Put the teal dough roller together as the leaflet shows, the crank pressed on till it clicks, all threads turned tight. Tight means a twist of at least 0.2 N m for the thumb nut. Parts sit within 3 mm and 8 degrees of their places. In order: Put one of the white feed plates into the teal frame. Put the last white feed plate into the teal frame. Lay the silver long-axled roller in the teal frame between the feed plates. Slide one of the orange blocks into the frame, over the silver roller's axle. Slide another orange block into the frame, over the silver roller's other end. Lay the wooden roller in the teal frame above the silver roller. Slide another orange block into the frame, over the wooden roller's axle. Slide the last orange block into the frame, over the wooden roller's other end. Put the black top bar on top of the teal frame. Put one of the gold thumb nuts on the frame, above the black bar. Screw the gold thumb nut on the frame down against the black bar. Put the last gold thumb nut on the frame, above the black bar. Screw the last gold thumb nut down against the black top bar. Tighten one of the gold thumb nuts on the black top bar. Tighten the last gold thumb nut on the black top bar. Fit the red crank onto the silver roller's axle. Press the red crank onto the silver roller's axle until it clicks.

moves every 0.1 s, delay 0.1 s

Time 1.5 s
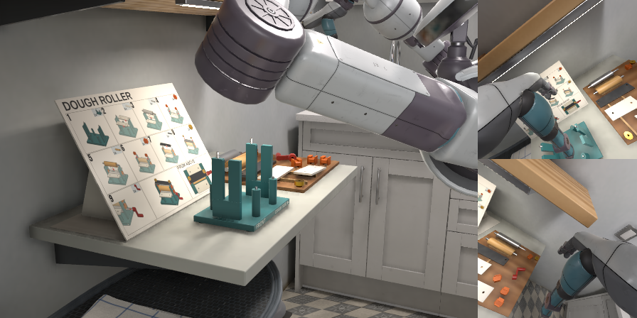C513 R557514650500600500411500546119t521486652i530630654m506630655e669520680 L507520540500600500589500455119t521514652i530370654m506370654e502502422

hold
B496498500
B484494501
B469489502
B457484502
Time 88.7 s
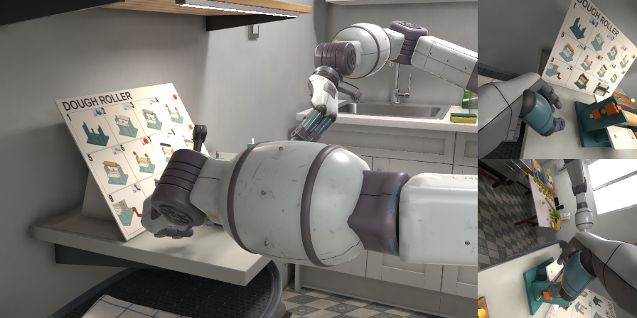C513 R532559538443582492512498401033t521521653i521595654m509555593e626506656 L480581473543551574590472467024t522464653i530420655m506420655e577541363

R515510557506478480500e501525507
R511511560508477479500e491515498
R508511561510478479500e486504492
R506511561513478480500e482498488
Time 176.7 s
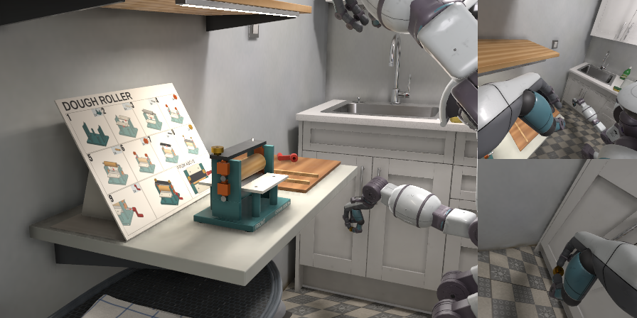C513 R619699766499600503470496595010t524536633i527576636m509556579e712658661 L574489562555576534552500415024t522464653i530420655m506420655e598521442

L499499500
hold
hold
hold
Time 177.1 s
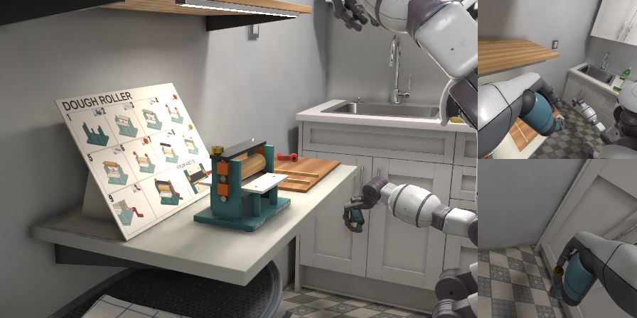C513 R619699766499600503470496595010t524536633i527576636m509556579e711657660 L574489562555576534552500415024t522464653i530420655m506420655e597521442

hold
B499502500
B498506500
R500499499 B496510500
B494514500
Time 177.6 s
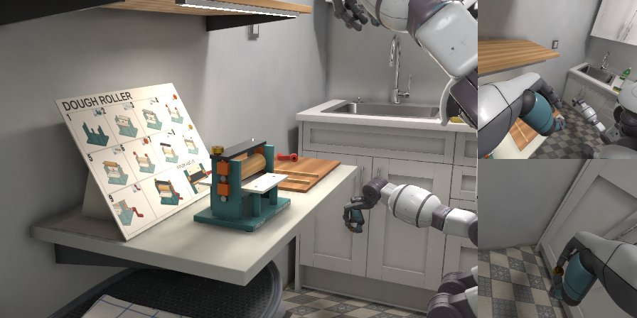C513 R619700765499600503470497595010t524536633i527576636m509556579e711657659 L574489561555576534552500415024t522464653i530420655m506420655e597521441

B493518500
B492521500
B490524500
B489527500
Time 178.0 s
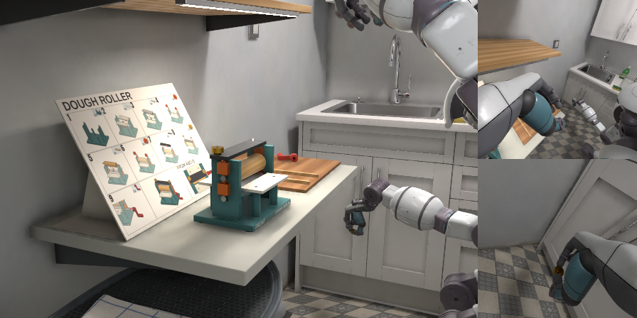C513 R618699757499600503470496595010t524536633i527576636m509556579e710657651 L573489553555576534552500415024t522464653i530420655m506420655e597521433

B488530500
B487532500
B486534500
B486536500
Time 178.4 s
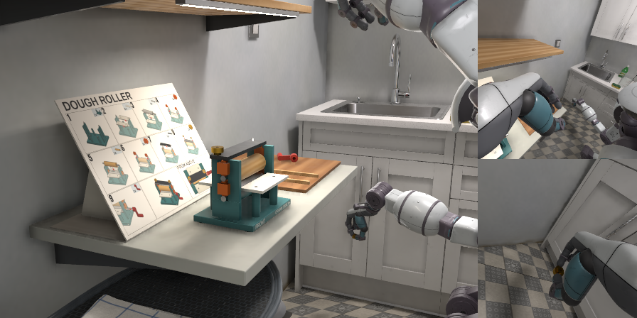C513 R618699743499600503470496595010t524536633i527576636m509556579e709657637 L572489539555576534552500415024t522464653i530420655m506420655e596520420

B485537500
B485538499
B485539499
B485538500
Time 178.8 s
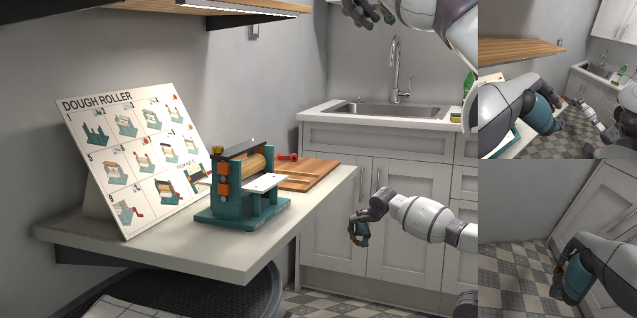C513 R616699724499600504470496595010t524536633i527576636m509556579e708657615 L571489520555576534552500415024t522464653i530420655m506420655e594521398

B485537500
B485537500
B486536500
B487534500
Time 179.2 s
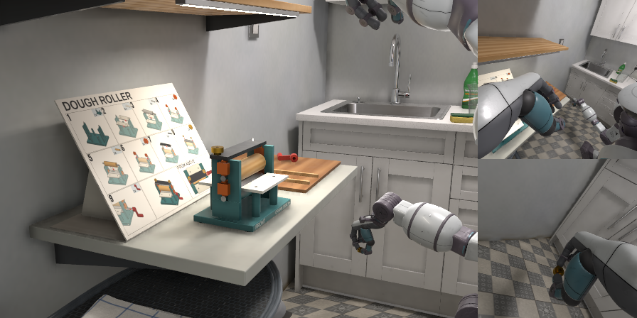C513 R615699708499600504470496595010t524536633i527576636m509556579e707657602 L570489504555576534552500415024t522464653i530420655m506420655e593521385

B487532500
B488529500
B489526500
B491523500
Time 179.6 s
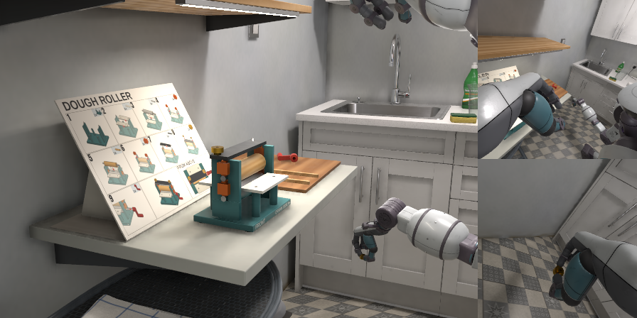C513 R614699693499600504470496595010t524536633i527576636m509556579e706657587 L569489489555576534552500415024t522464653i530420655m506420655e592521370

B492520500
B493517500
B495513500
B497509500
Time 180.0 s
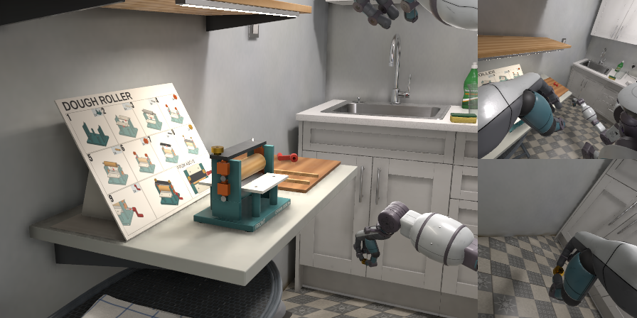C513 R613699683499600504470496595010t524536633i527576636m509556579e705657577 L568489479555576534552500415024t522464653i530420655m506420655e591521360

B498505500
hold
hold
hold
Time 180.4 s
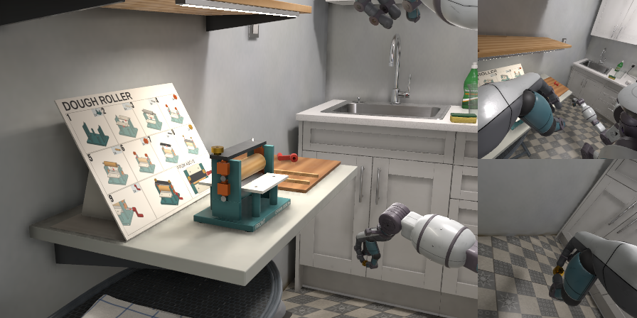C513 R613699680499600504470496595010t524536633i527576636m509556579e705657574 L568489476555576534552500415024t522464653i530420655m506420655e591521357

Re511497510
Re523493523
Re529489530
Re528487533
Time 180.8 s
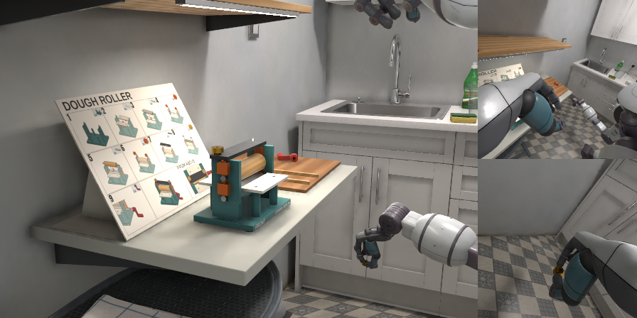C513 R613699681499600504470496595010t524536633i527576636m509556579e709656579 L568489476555576534552500415024t522464653i530420655m506420655e591521357

Re527485534
Re525484534
Re523482535
Re521480536
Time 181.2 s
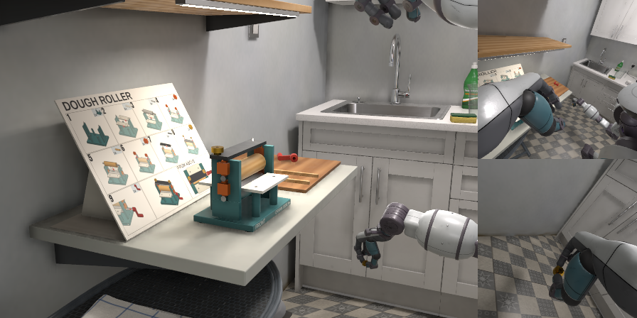C513 R613699681499600504470496595010t524536633i527576636m509556579e721650593 L568489477555576534552500415024t522464653i530420655m506420655e591521357

Re519479536
Re516478535
Re514477535
Re512475536
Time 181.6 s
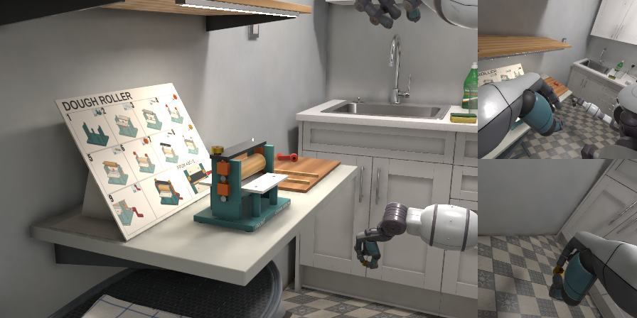C513 R613699681499600504470496595010t524536633i527576636m509556579e729641608 L568489477555576534552500415024t522464653i530420655m506420655e591521357

Re510474535
R500500500e508474535
Re505473534
Re503473533
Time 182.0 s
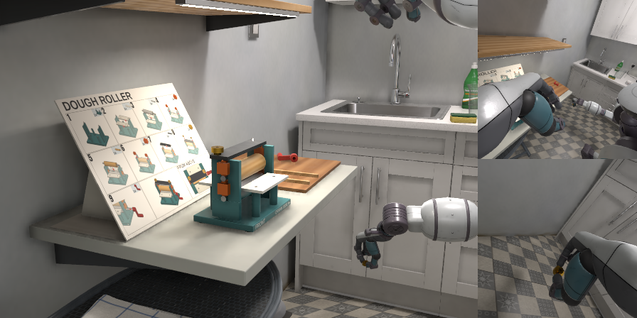C513 R613699681499600504470496595010t524536633i527576636m509556579e733630624 L568489477555576534552500415024t522464653i530420655m506420655e591521357

Re501472532
Re499472531
Re497472529
Re496473528
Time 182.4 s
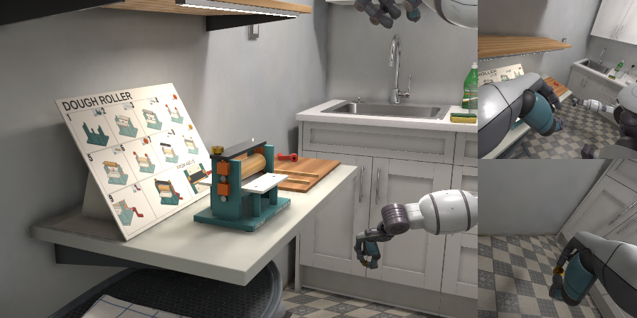C513 R613699681499600504470496595010t524536633i527576636m509556579e734618637 L568489477555576534552500415024t522464653i530420655m506420655e591520357

Re494473527
Re493474525
R500499500e492475523
Re491476521
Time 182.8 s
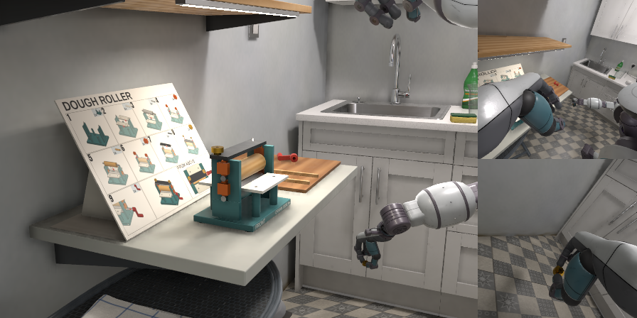C513 R613699681499600504470495595010t524536633i527576636m509556579e731607649 L568489477555576534552500415024t522464653i530420655m506420655e591520357

Re490477519
Re490479517
Re490480516
Re489481515
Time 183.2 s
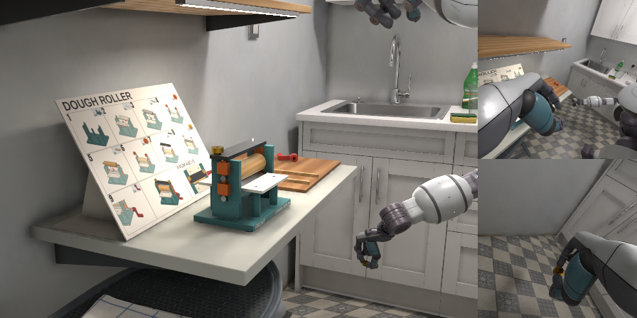C513 R613699681498600504470496595010t524536633i527576636m509556579e727597657 L568489477555576534552500415024t522464653i530420655m506420655e591520357

Re489483513
Re490483512
Re489484511
Re490485510
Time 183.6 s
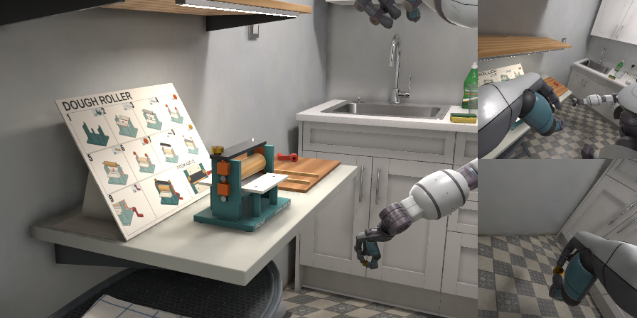C513 R613699680498600504470496595010t524536633i527576636m509556579e723590663 L568489477555576534552500415024t522464653i530420655m506420655e591520357

Re490487509
Re490487509
Re490487508
Re489487508
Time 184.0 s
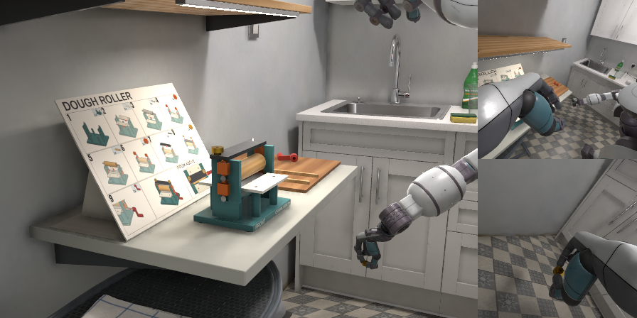C513 R613699681498600504470496595010t524536633i527576636m509556579e718584667 L568489477555576534552500415024t522464653i530420655m506420655e591520357

R500500500499500499500e490488507
Re491490506
hold
R500499500500500500500e497496502
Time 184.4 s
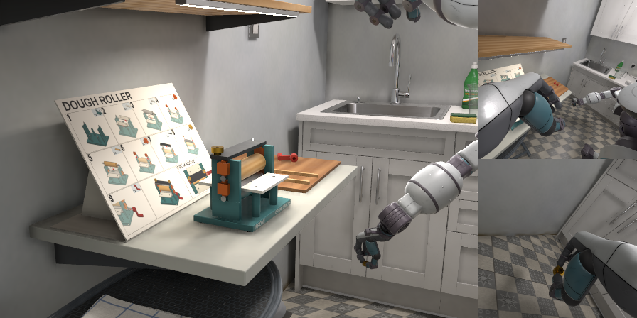C513 R613699681499600503470497595010t524536633i527576636m509556579e714579670 L568489477555576534552500415024t522464653i530420655m506420655e591521357

Re499498501
R500500500
hold
hold
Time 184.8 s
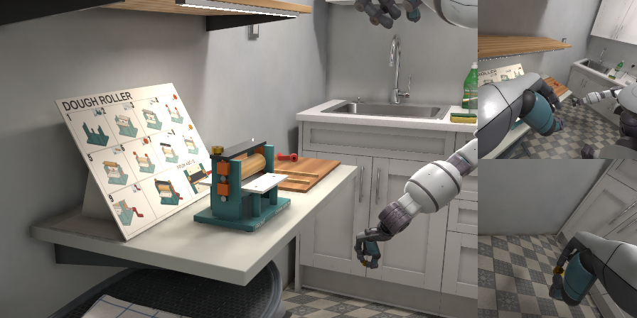C513 R613699681499600503470497595010t524536633i527576636m509556579e713578670 L568489477555576534552500415024t522464653i530420655m506420655e591521357

R500486500500499501500 L493506501499496501500
R499472499499497502500 L485514502497492502500
R499459499498495503500 L478520502495489503500
R499451499498494504500 L473524503494487504500
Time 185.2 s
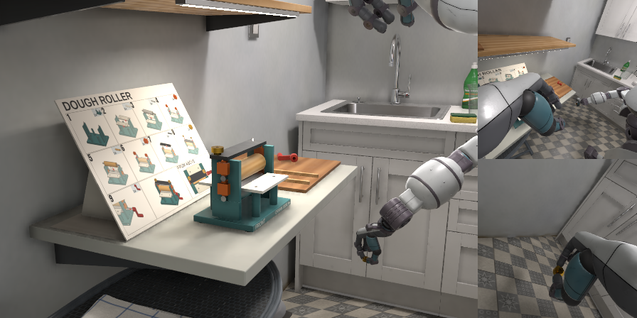C513 R613693680497600503468496595010t524536633i527576636m509556579e716574671 L564492477552578535557499418024t522464653i530420655m506420655e590523357

R498446500498494504500 L471526504493485505500
R498446500497494504500 L469527504493484505500
R498445500497494504500 L469527505493484506500
R499446500497494504500 L469528505492484506500
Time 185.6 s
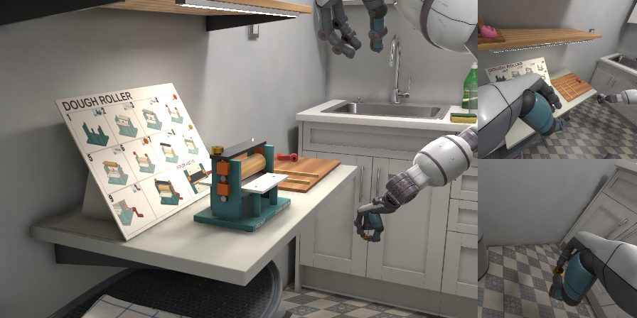C513 R612671680492600500460497592010t524536633i527576636m509556579e725559672 L551503479540584537573495432024t522464653i530420655m506420655e588526358

R499446500497494504500 L469528505492484506500
R498445500498493504500 L470528505493484506500
R498445500498493504500 L469528505493484505500
R498446500497494504500e522470490 L468528505493484505500
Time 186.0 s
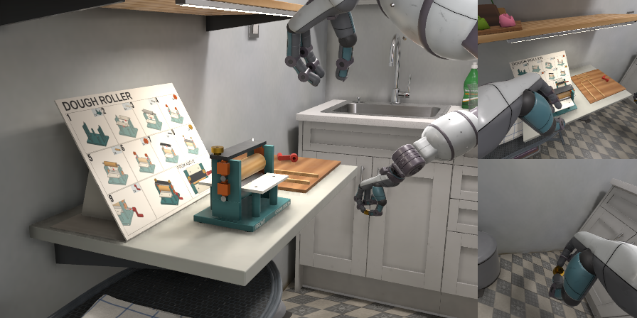C513 R611647679486599496452497588010t524536633i527576636m509556579e734542670 L537515481525590535587495451024t522464653i530420655m506420655e591520357

R498446500497494504500 L469527506493484506500
R498446500497494505500 L470528505494484505500
R498447499497494505500 L469529502497486503500
R495447496496493505500 L467530497501490500500
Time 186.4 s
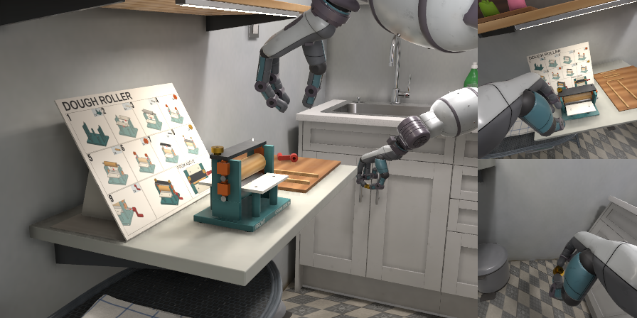C513 R610624679481598491444497583010t524536633i527576636m509556579e743530665 L523528483512595530596497473024t522464653i530420655m506420655e595503360

R490449488495492505500 L467530491507494495500
R486451482494492506500e510491493 L468530486512498491500e486551491
R483454478493491507500 L470530484515500490500e493548491
R481456476492491508500 L472528485516501490500e501527494
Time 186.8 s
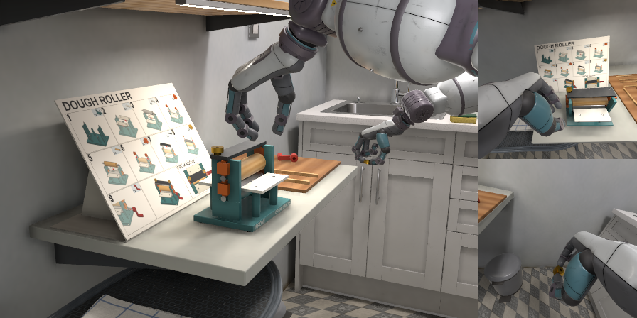C513 R606602674475595482435498576010t524536633i527576636m509556579e749522661 L509540480515591540598491482024t522464653i530420655m506420655e590513359

R482459476492491507500 L473527485515502489500
R482459476492491507500 L473527484515502489500
R480459475492491508500 L472529484516501489500
R478461474492491508500 L471529484516501490500
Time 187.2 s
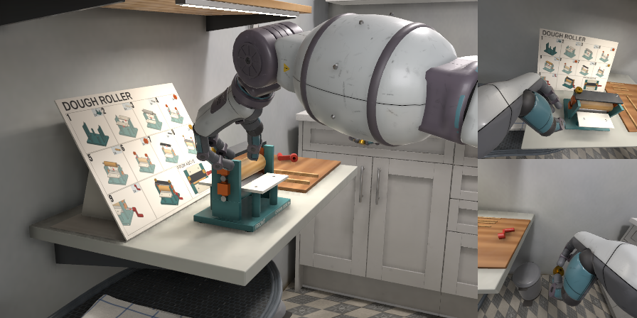C513 R598582663468589468426498567010t524536633i527576636m509556579e750522661 L498551474531575559595480475024t522464653i530420655m506420655e590523357

R474469471491492507500 L472532488515501490500
R468481468490493507500 L473535493512501491500
R463496467490495507500 L476538501508501494500
R461506467491496506500 L481537507505501497500
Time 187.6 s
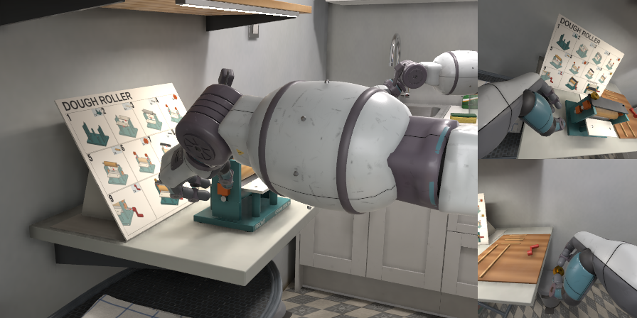C513 R587568649464581453419497558010t524536633i527576636m509556579e743529665 L487564469542554572591472468024t522464653i530420655m506420655e584534359

R461510466491497506500 L487531510
R461510466491498506500 L490523509
R461510465491498506500 L494516506
R462511466491497507500e459535509 L496511504
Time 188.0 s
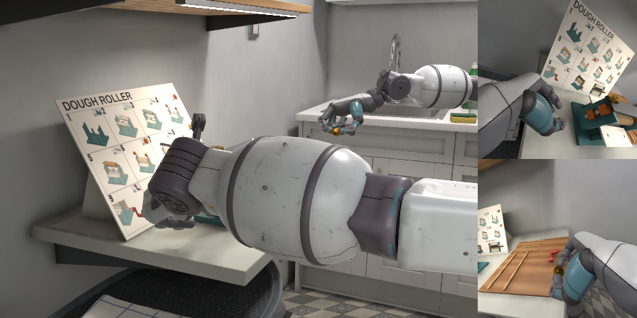C513 R569571634460570441416498554010t524536633i527576636m509556579e726544673 L480578473545550574589471466024t522464653i530420655m506420655e577546363

R464515469490497509500e466530506 L498506502
R468519473489496511500
R480523482489496512500
R492524493490496513500
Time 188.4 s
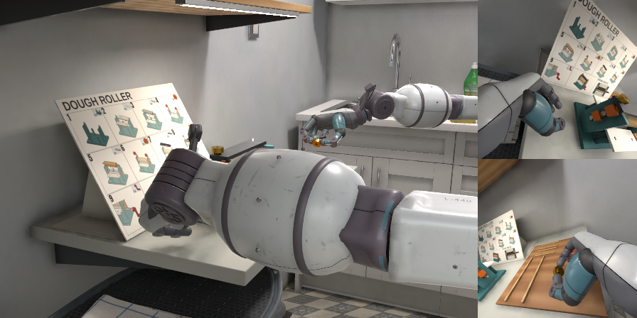C513 R553577619456555429413495550010t524536633i527576636m509556579e710559676 L479581474545550574589471466024t522464653i530420655m506420655e576548364

R499519499492497511500
R500514502494499508500
R500508502
R500503501
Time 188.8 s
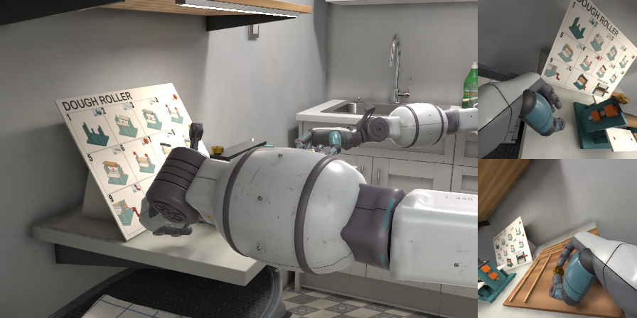C513 R551585617453539421412488547010t524536633i527576636m509556579e710565675 L479581474544550574590471466024t522464653i530420655m506420655e576548364

hold
hold
hold
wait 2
R500500499
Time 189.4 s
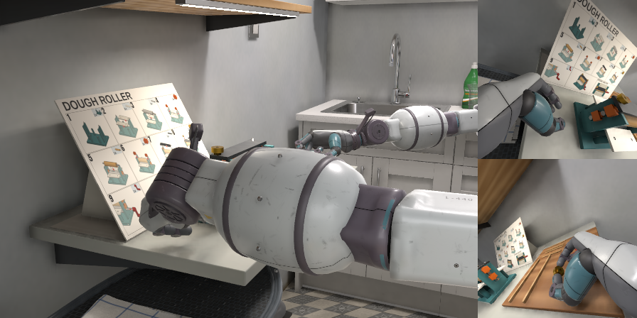C513 R551585617452538421413487547010t524536633i527576636m509556579e710565674 L479581474544550574589471466024t522464653i530420655m506420655e576548364

hold
hold
hold
R498503500499500503500
R495506500498499505500
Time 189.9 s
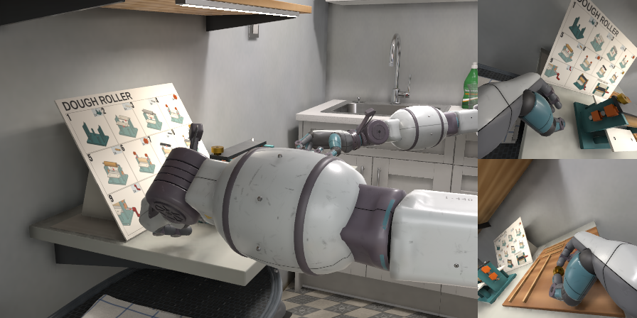C513 R551585617452538421413487547010t524536633i527576636m509556579e710565674 L479581474544550574589471466024t522464653i530420655m506420655e576548364

R496508500
R498507500500500501500
R500505500
hold
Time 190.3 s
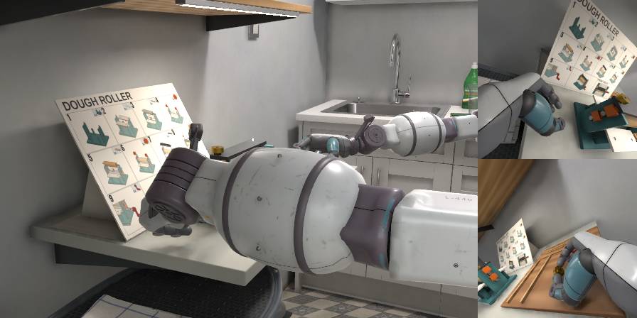C513 R549588617451535420413484546010t524536633i527576636m509556579e709570674 L479581474544550574589471466024t522464653i530420655m506420655e576548364

R501502500
hold
hold
R500500500
